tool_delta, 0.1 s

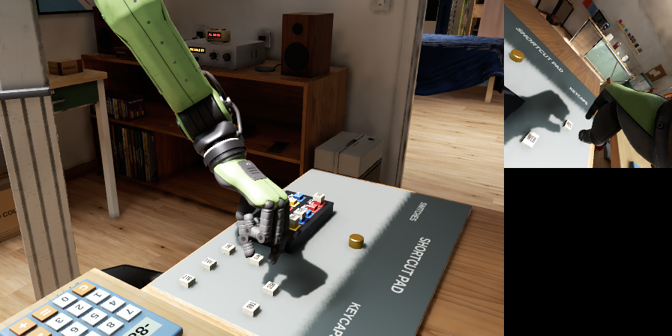R 15 365 576, -3 96 -26, 82 -13 -56, 13, tips 15 27 125, 15 67 126, 6 43 74, -10 40 66. Base. Camera 445, 0 37 93, 100 0 0

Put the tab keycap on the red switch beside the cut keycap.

R467512522507507500501t500500500i500500500m500500500r500500500 B500500500
